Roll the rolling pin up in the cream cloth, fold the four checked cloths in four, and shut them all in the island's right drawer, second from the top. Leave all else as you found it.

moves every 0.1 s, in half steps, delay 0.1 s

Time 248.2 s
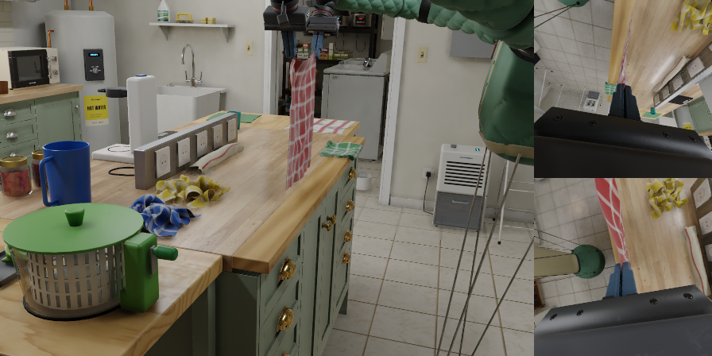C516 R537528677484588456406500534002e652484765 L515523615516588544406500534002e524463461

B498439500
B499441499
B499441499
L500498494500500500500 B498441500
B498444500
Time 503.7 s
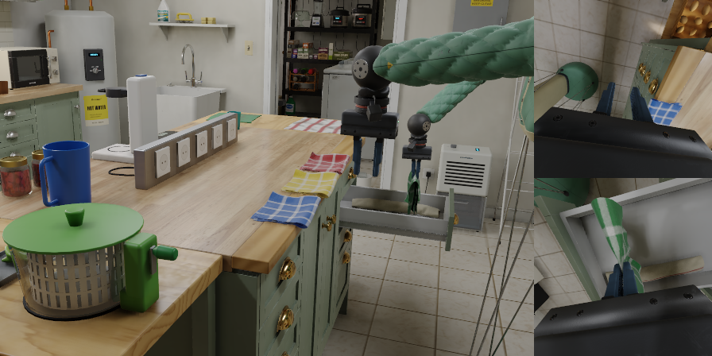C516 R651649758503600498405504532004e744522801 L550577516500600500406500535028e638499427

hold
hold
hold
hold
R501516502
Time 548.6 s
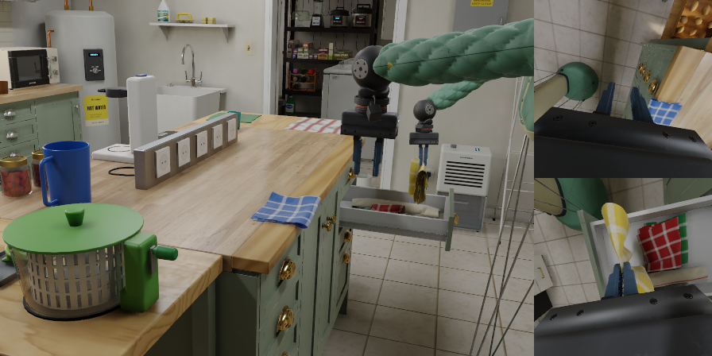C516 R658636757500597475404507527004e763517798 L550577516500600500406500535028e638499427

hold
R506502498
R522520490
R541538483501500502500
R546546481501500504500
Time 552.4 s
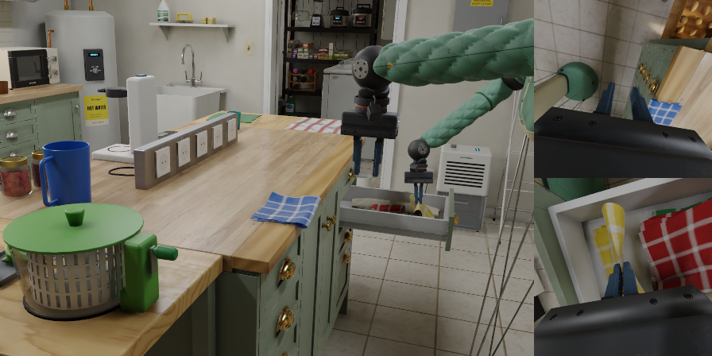C516 R657676757502596474404509527004e756548792 L550577516500600500406500535028e638499427

R483516506499500496500
R483518506
R481520505499500498500
R481522507501500497500
R481524507
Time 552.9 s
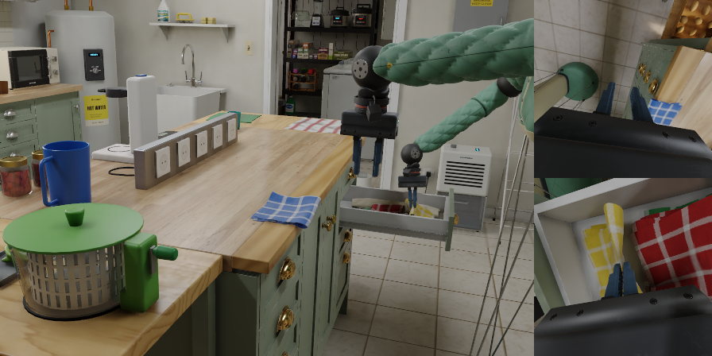C516 R651682758505596473405512527004e750557789 L550577516500600500406500535028e638499427

R484524508499500498500
R485524506499500498500
R487522505
R491520503
R493518503
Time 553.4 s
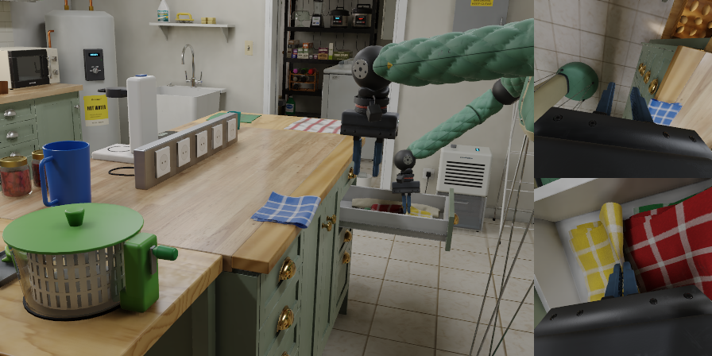C516 R647688760506596473405514527004e747563787 L550578516500600500406500535028e638499427

R497510503
hold
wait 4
R500498500500500500510
R500498500500500500505
hold
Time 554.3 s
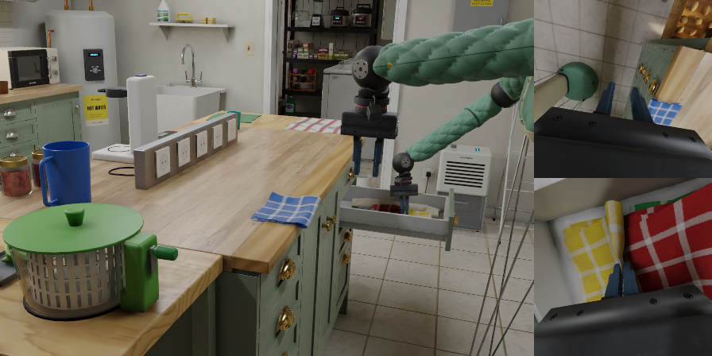C516 R646691760506596473405514527004e745565786 L550578516500600500406500535028e638499427

hold
R502498499500500500509
R500498500
R498498501500500500518
hold
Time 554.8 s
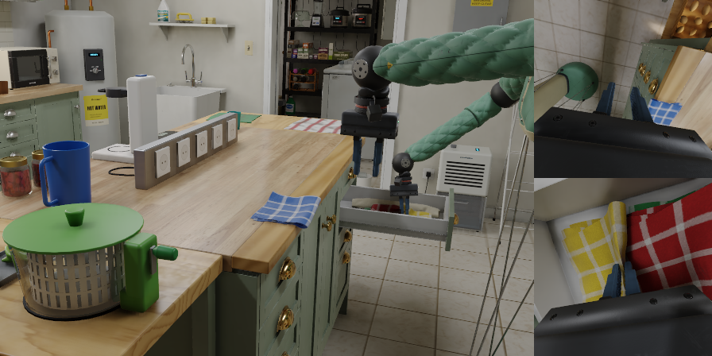C516 R646691760506596473405514527010e745565786 L550578516500600500406500535028e638499427

R496496501
R495494504499500503500
R491490505500500504504
R488486507501500504500
R485482506501500504500
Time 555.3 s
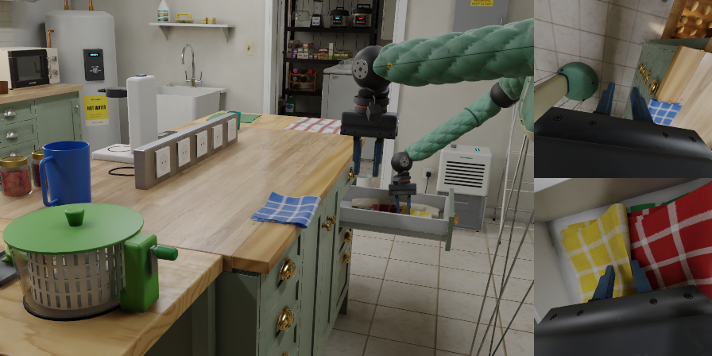C516 R644690761505596473405513527030e745565786 L550578516500600500406500535028e638499427

R486478507502500506500
R486476509503500509500
R489470511503500509500
R492468507503500509500
R491462503505500513500
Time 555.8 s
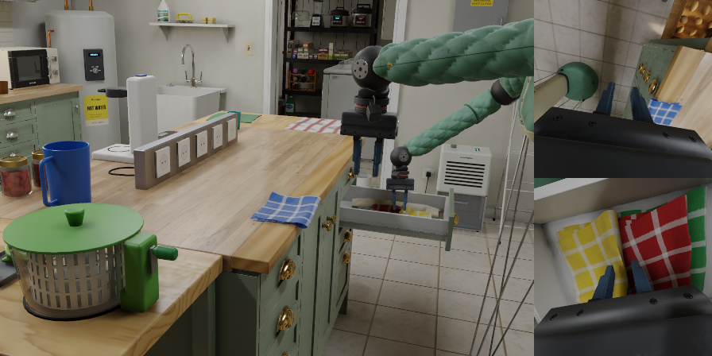C516 R640683763499597475404506527030e747561788 L550578516500600500406500535028e638499427

R491454499505500519503
R489446493506500521500
R489440487508500521505
R487432483508500521500
R487428481506500521500
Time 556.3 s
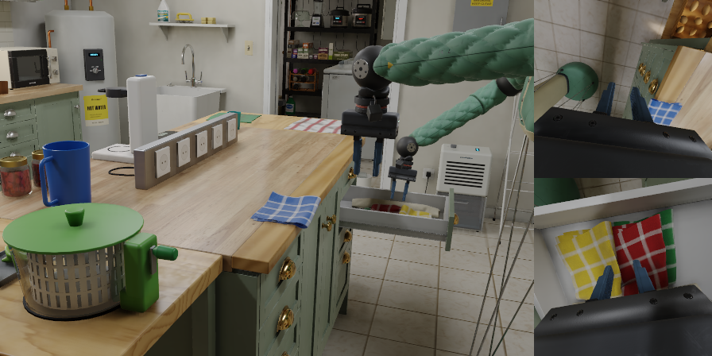C516 R637672762484597481404490527035e752553791 L551577516500600500406500535028e638499427

R490446485504500516500
hold
hold
hold
R502498499
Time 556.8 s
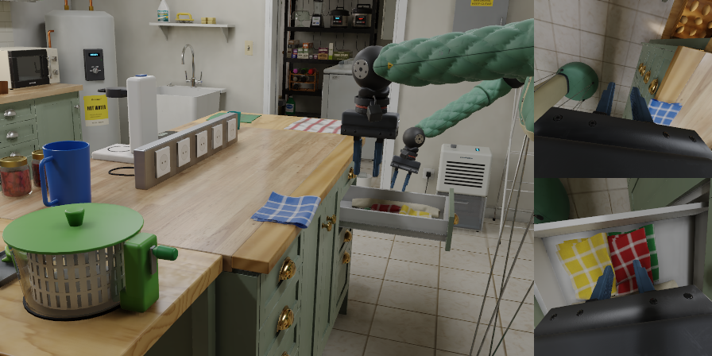C516 R635662759474595484406479526035e755546793 L550578516500600500406500535028e638499427

hold
R497488491501498504503
R482468468507496512500
R467448446514494520506
R461442436515494524500
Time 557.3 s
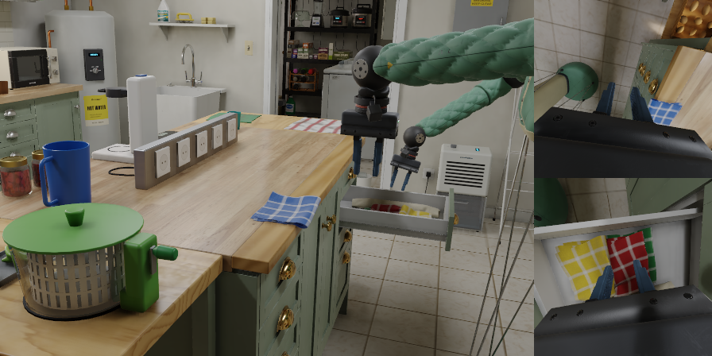C516 R633659757471594485406475525038e756546793 L550577516500600500406500535028e638499427

R460442434515494524503
R461446429515494524500
R460448427516494526503
R460452427514494527500
R462458427514494525503
